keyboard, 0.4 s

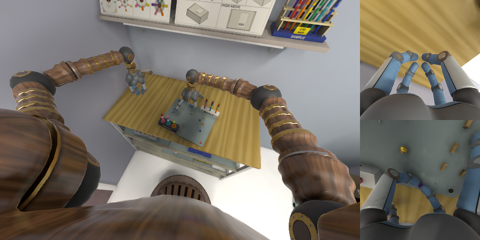R 79 767 635, 0 100 0, -55 0 83, 10, tips 0 -14 163, 140 0 163, 0 15 162, -139 0 164. L -302 658 679, 0 100 0, 87 0 -49, 19, tips 0 20 179, 20 0 179, 0 -19 179, -19 0 179. Base. Camera 1619, 0 84 54, 100 0 0

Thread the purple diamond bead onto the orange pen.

R> r7 x10 index -5 0 4 ring 3 0 1 L> x1
